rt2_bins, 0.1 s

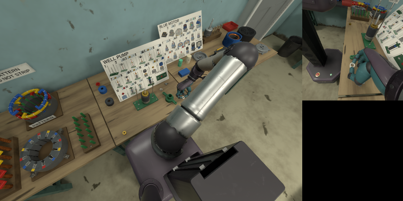R 263 -292 45, -42 14 -90, 33 94 0, 5, tips 18 32 106, 18 60 108, 6 43 68, -10 40 60, -21 39 54. Base. Head -31 60. Camera -2 117 779, 43 -25 -87, -51 -86 0

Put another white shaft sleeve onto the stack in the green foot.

0 132 135 144 129 127 129 255 128 129 128 128 127 128 128 128 127 128 128 128 128 129 127 128 128 128 128 128
